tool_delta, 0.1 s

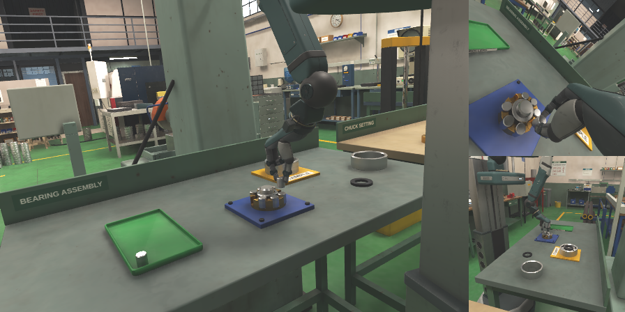R 94 242 763, 0 100 0, -59 0 81, 6, tips 16 31 124, 17 60 126, 6 45 63. Base. Camera 318, -2 23 97, 100 9 0

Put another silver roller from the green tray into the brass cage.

R500500502500500500494t504516495i502485495m500500500 B500500500
